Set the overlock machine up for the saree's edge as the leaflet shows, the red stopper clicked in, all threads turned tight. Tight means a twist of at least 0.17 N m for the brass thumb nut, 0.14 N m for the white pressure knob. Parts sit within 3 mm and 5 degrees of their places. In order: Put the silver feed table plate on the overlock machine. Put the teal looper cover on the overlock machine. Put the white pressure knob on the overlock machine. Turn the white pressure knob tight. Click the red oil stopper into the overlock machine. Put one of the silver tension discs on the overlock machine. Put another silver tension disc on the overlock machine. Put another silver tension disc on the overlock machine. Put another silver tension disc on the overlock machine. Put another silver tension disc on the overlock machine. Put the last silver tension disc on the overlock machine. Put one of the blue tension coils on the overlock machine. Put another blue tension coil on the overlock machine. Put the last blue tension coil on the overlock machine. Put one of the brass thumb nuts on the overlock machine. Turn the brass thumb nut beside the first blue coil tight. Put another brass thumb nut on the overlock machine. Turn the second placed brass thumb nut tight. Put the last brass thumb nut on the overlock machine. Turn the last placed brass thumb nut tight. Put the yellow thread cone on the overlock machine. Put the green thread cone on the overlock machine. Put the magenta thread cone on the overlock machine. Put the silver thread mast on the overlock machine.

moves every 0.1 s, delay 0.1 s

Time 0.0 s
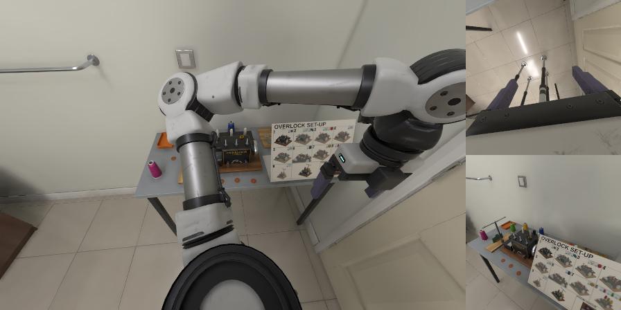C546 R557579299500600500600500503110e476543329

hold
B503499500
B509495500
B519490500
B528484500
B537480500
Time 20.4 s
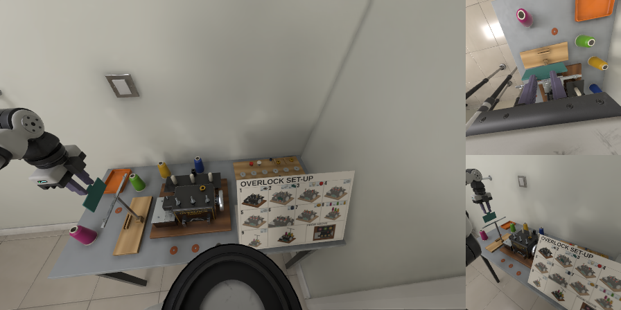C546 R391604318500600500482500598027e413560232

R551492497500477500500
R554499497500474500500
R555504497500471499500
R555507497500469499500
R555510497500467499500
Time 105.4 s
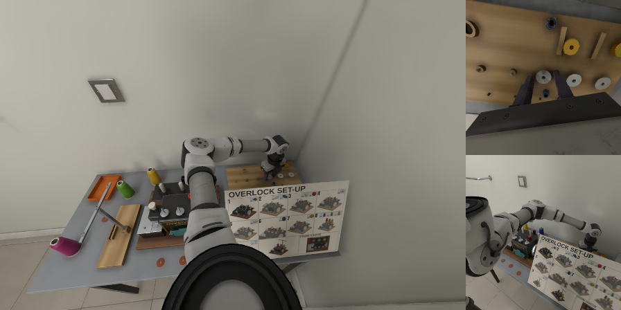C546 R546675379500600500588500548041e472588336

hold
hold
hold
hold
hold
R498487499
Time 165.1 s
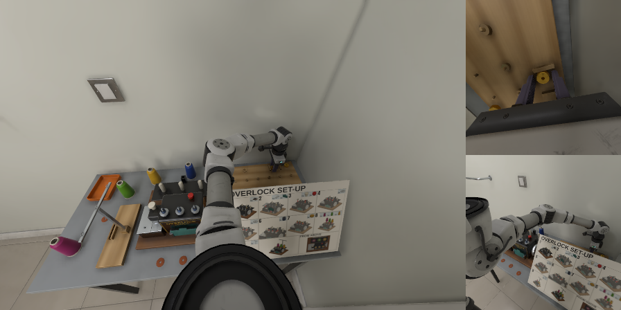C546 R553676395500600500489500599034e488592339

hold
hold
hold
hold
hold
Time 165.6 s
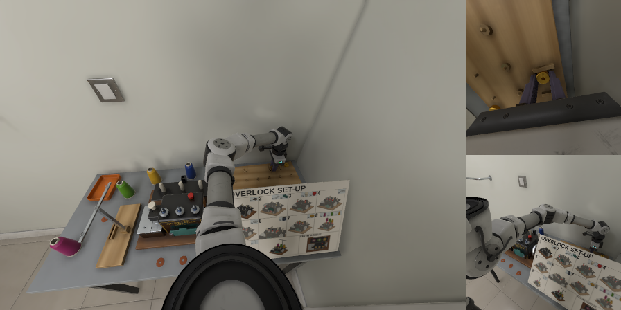C546 R553675395500600500489500599024e488592339

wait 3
R499487499
R495474497500497500500
R481470488500483499500
R467474478500469499500
R459476472500462500500
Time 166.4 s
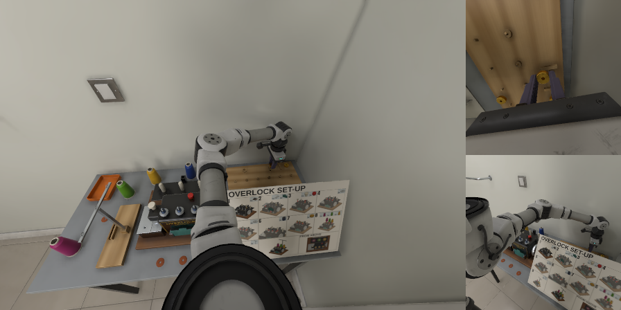C546 R546664390500600501466499594024e476584337

R457478470499460500500e448485483
R456479470499459500500
R456479471499459499500
R455479470499459500500
R455479470499459500500
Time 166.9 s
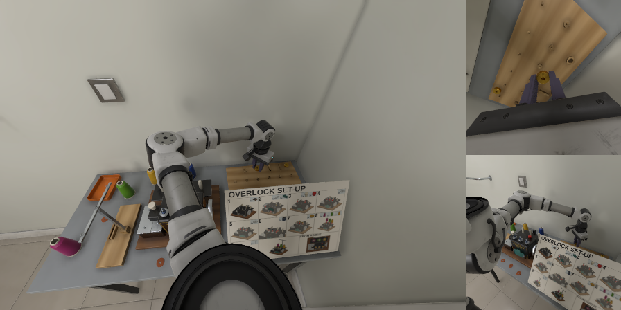C546 R520652372500600501408500540024e450576325

R456478470499459500500
R456478470499459500500
R456479470499459500500
R456479470500459500500
R455481470500459500500
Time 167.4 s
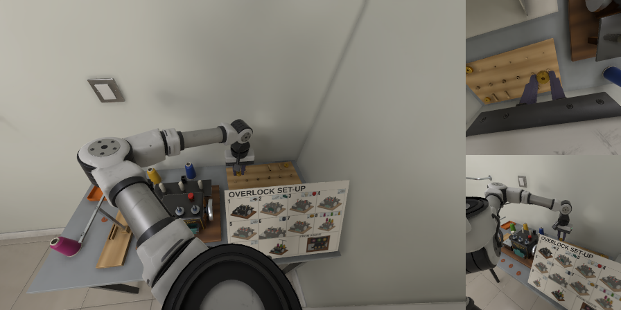C546 R500642358500600501403500474024e429565305

R455483470499459500500e470487452
R454486469499459500500
R453488469499459500500
R453488469500460500500
R454489469500460500500
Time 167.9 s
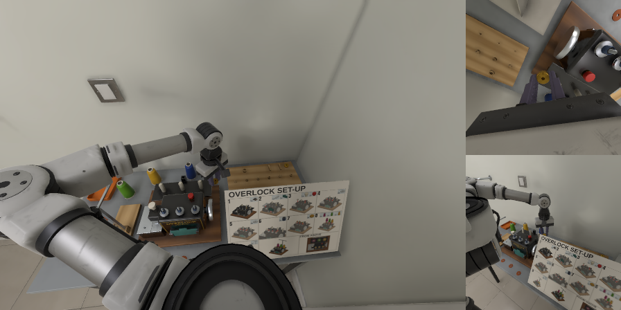C546 R475634341500600501447501415024e415558276

R454489469499460500500
R453490469499460500500
R453491469500460500500
R454492469500460500500e502492443
R458495472499464500500
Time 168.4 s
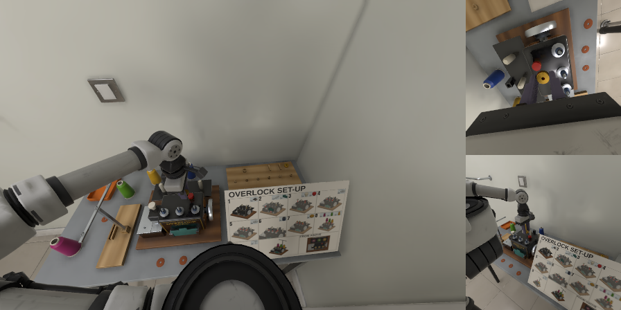C546 R448629322500600501526500404024e413552244

R463498475499469500500
R473499482500477500500
R482499488500485500500
R491500494500493500500
hold
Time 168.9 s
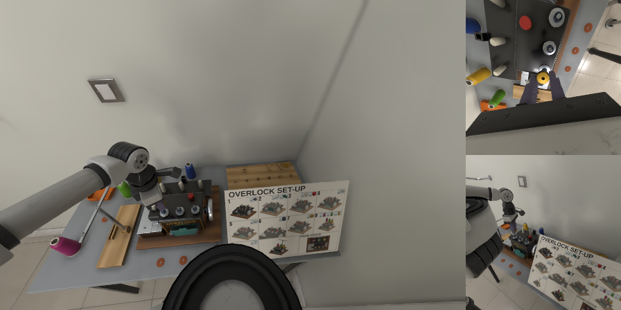C546 R438628315501600501554500416024e416550230

R500500500499500501500
hold
R500500500500500500500
R500501500
R498506499
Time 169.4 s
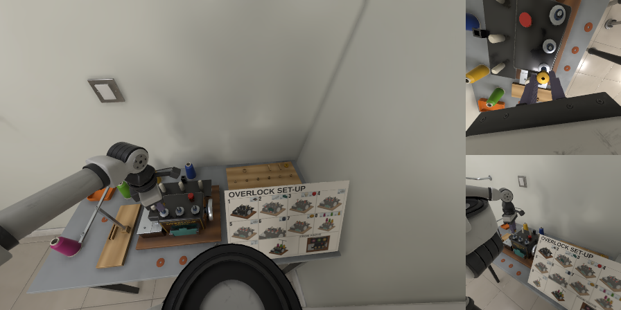C546 R438628315500600500554500416024e416550231

R496511498
R496512498
R498511498
R500509499
R500507500
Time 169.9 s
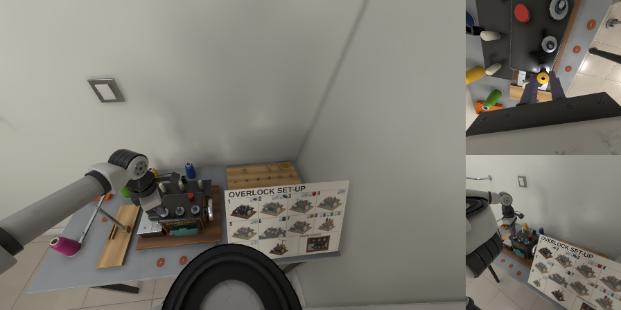C546 R437635314500600500554500416024e415552230

R500504500
hold
hold
R500501500500523500500
R500501501500546500500
R500501501500556500500e496515498
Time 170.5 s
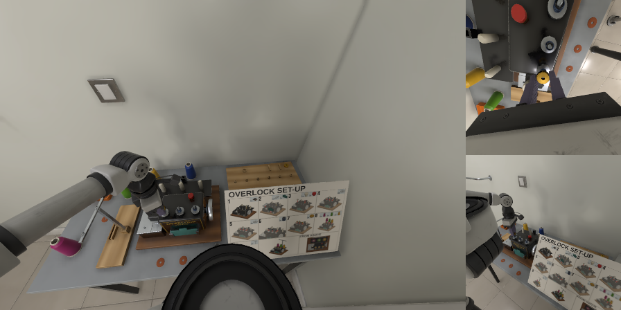C546 R437635314500600500535500406024e414554230

R500501501500557500500
R501502501500557500500
R501502501500557500500
R501502501500558500500
R501502500500558500500
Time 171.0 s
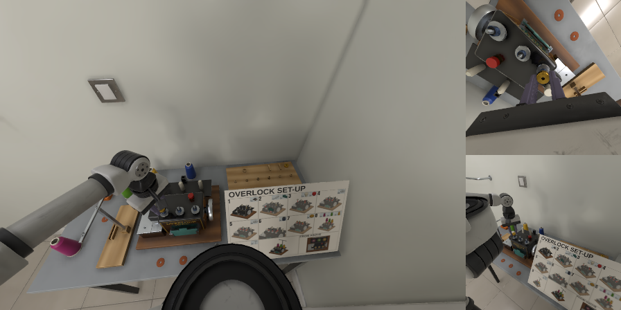C546 R437635315500600500429500430024e413560230

R501502500500557500500
R501502500500557500500e498511499
R501502500500557500500
R501502500500557500500
R501502500500557500500
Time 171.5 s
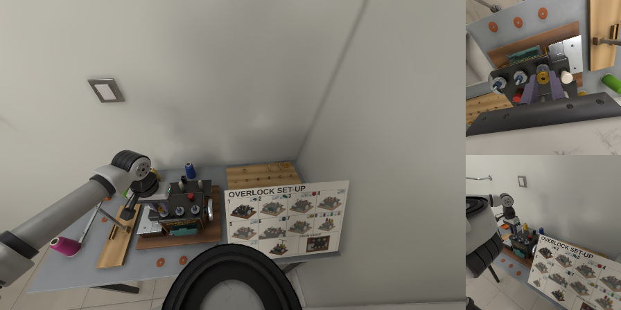C546 R437635315500600500401500515024e412564230

R501502499500558500500
R501502499500558500500
R501502499500557500500e499510498
R501502499500557500500
R500502499500557500500
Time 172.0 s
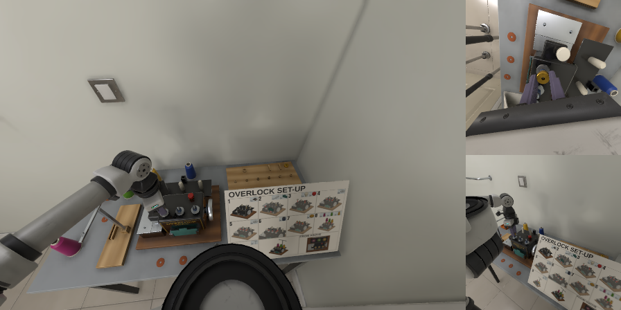C546 R437635315500600500474500597024e412567229

R500502499500557500500
R500502499500557500500
R500502499500557500500
R500502500500558500500e499509498
R500502500500558500500
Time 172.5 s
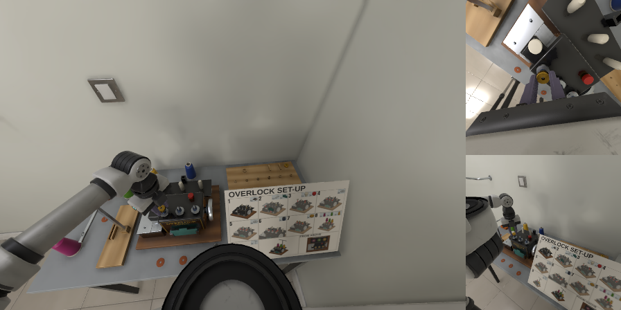C546 R437635314500600500562500578024e412570229

R500502500500557500500
R500502500500557500500
R500502500500554500510
R500502500500534500508
R500502501500513500500
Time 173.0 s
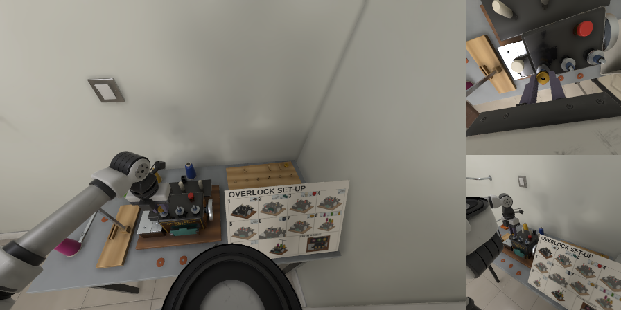C546 R437635314500600500599500488024e412571228

hold
hold
hold
R500500499500496500500
R500500499500475500500
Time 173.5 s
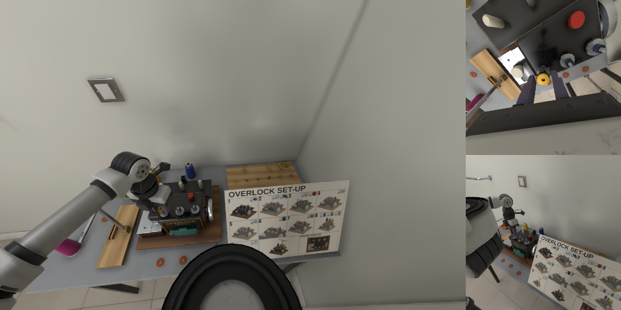C546 R437635314500600500599500487032e412571228

R500500500500453500500e500499500
R500500501500442500500
R500500501500440500500
R500499500500439500500
R500499500500439500500
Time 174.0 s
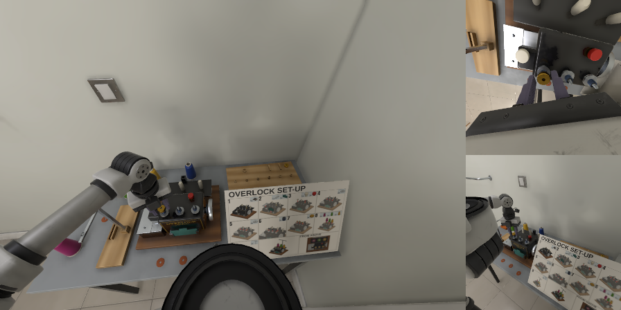C546 R437635314500600500572500570032e412570229

R500500500500439500500
R500500500500439500500
R500500500500439499500
R500500500500439500500e500498499
R500500500500439500500
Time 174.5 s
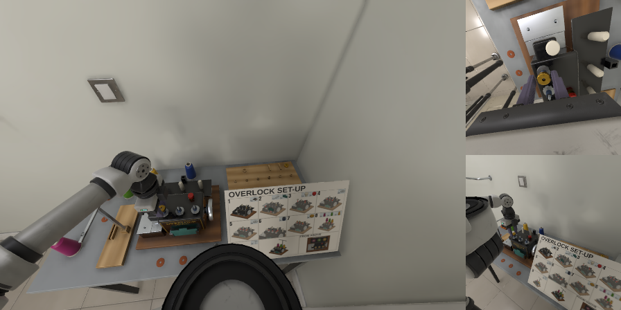C546 R437635314500600500468500595032e412567229

R501500500500440500500
R500500500500440500500
R500500500500439500500
R500500500500439500500
R500500500500439500500
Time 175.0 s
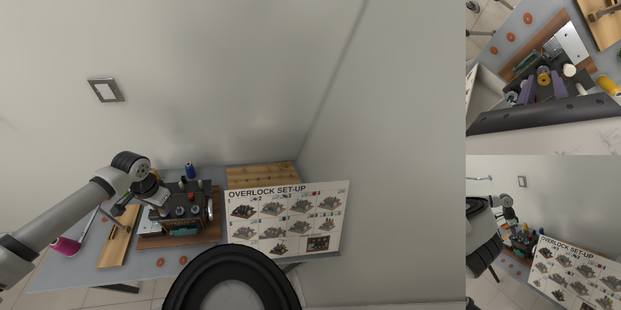C546 R437635314500600500400500501032e413563229

R500500500500439500500
R500500500500439500500
R500500500500440500500e501494500
R500499500500440500500
R500499500500439500500
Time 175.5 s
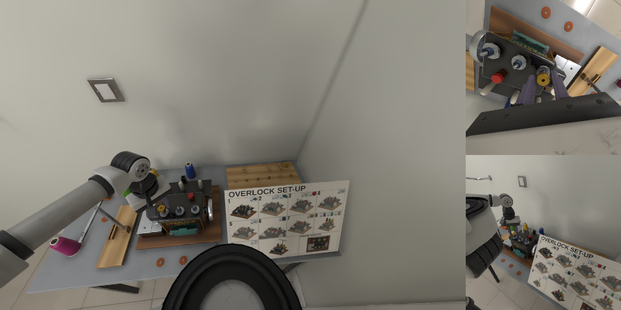C546 R437635314500600500445500416032e413559230

R500500500500439500500
R500500500500439500500
R500500500499443500468
R500500500499464500500
R500500501500487500500
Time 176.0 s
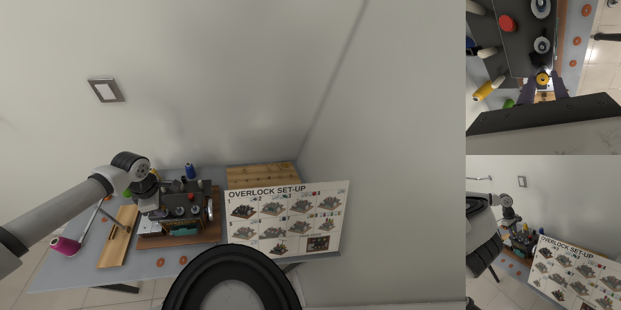C546 R437635314500600500547500412032e415553231

hold
hold
hold
hold
hold
R500500499500523500500e498508497
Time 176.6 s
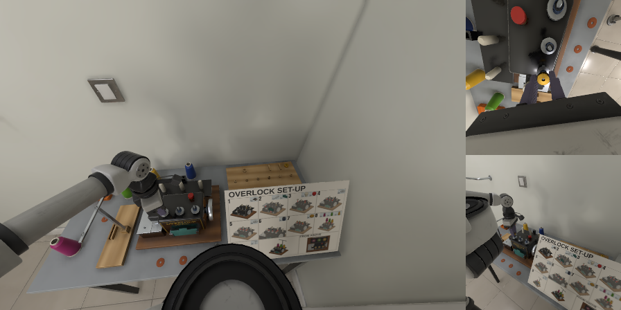C546 R437635315500600500551500414023e415553231

R500500499500546500500
R500500499500556500500
R500500500500556500500
R500500500500556500500
R500500500500556500500
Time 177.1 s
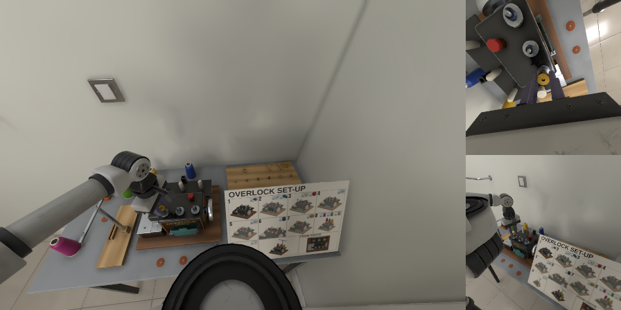C546 R437635315500600500459500409023e413558230

R500500500500556500500e498511498
R500500500500556500500
R500500500500556500500
R500500500500556500500
R500500500500556500500
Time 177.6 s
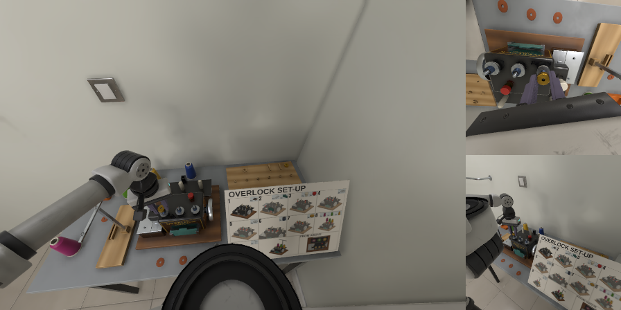C546 R437635315500600500401500488023e413562230

R501500500500556499500
R501500500500556499500
R501500500500557500500
R501500500500557500500
R501500500500556499500e499509500
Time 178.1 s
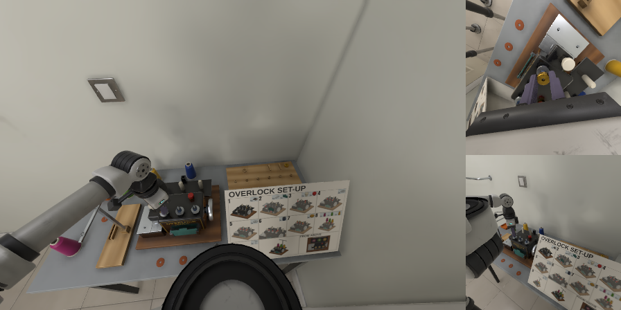C546 R437635315499600500440500580023e412565229

R501500500500556499500
R501500500500556499500
R501500500500556500500
R501500500500556500500
R501501500500556499500
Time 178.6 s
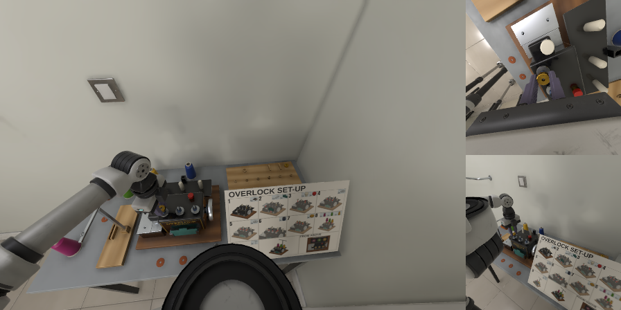C546 R437635315500600500528500596023e412568229

R501501500500556500500e499509499
R501501500500556500500
R501501500500557500500
R501501500500557500500
R501501500500552500510
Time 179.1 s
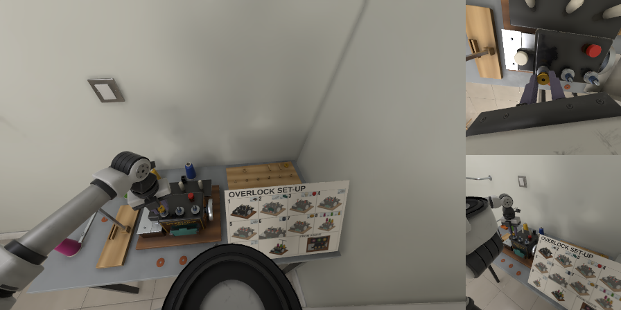C546 R437635315500600501597500525023e412571229

R501501500500533500509
hold
R501501500500502500500
hold
hold
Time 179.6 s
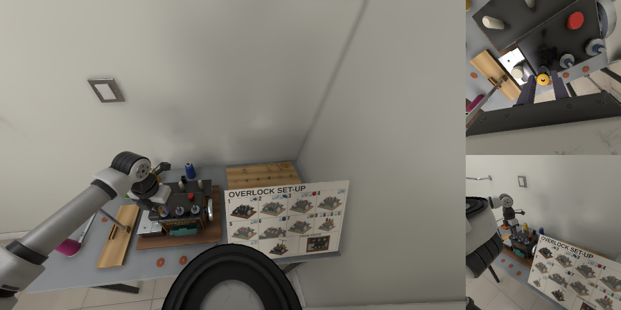C546 R437636315500600500599500485032e411572229

R500499499500496500500
R500499499499475500500
R500500500499452500500
R499501501500441500500e500499500
R499500500500440500500
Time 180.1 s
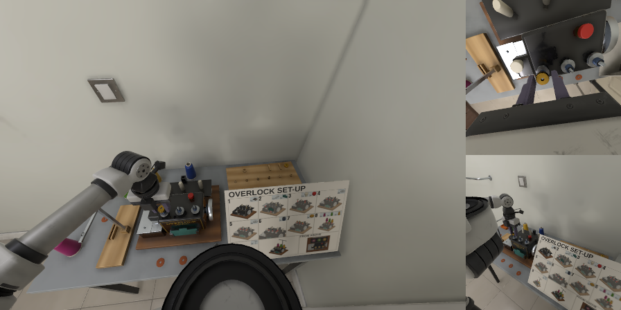C546 R437635314500600500595500531032e412571229

R500499500500439500500
R500500500500439500500
R500500500500440500500
R500500500500440500500
R500500500500439500500e500498499
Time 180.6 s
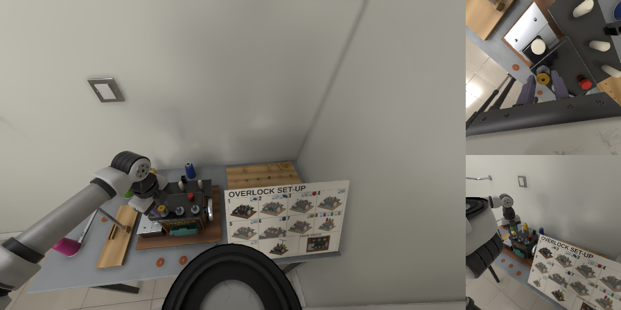C546 R437635315500600500514500599032e412567229

R500500500500439500500
R500500500500439500500
R500500500500439500500
R500500500500439500500
R500500500500440500500
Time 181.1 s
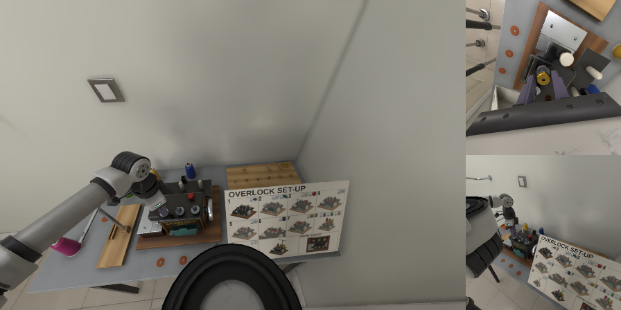C546 R437635315500600500411500545032e412565229

R500500500500440500500
R500500500500439500500
R500500500500439500500
R500500500500439500500e501495501
R500500500500439500500
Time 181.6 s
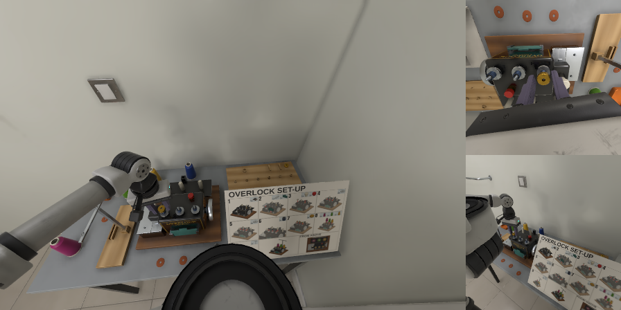C546 R437635315500600500414500449032e413561230

R500500500500439500500
R500500499500440500500
R500500500500440500500
R500500500500439500500
R500500500500443500468
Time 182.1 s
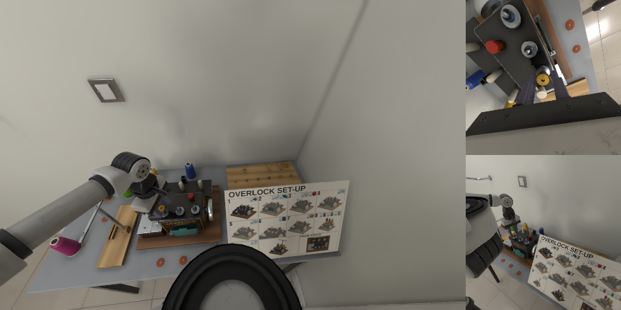C546 R437636315500600500508500400032e414556230

R500500500499464500500
hold
R500500500500498500500
hold
hold
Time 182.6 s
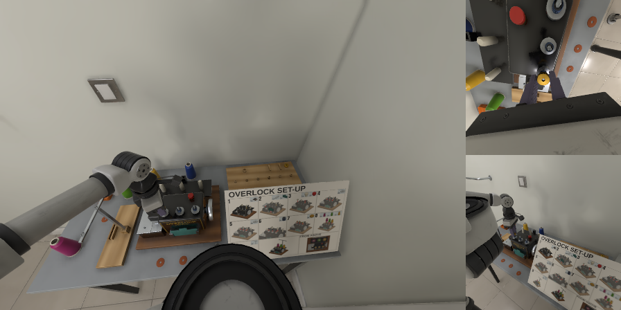C546 R437636315500600500550500413024e414554231

hold
hold
R500500499500523500500e498509497
R500500499500547500500
R500500499500556500500
R500500500500556500500
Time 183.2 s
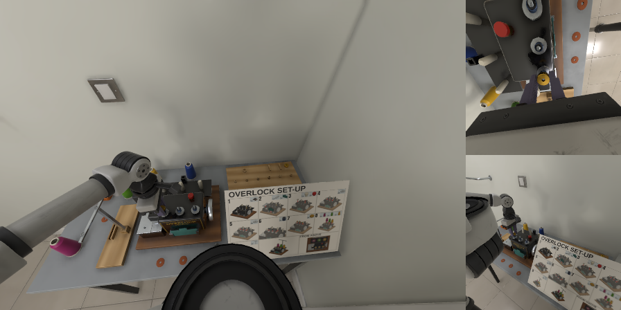C546 R437636315500600500489500401023e414557230

R500500500500556500500
R500500500500557500500
R500500500500556500500
R500500500500556500500e498511498
R500500500500556500500
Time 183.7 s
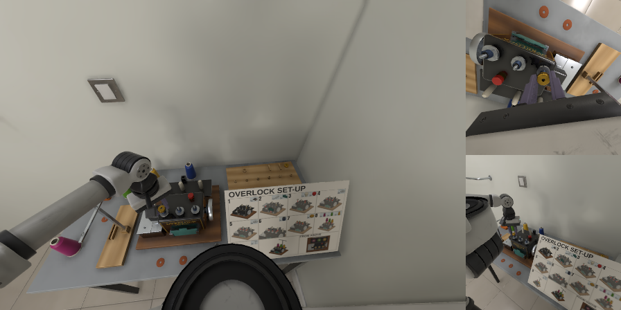C546 R437636315500600500413500450023e413562230

R500500500500556500500
R500500500500556500500
R501500500500556500500
R501500500500556499500
R501500500500557499500
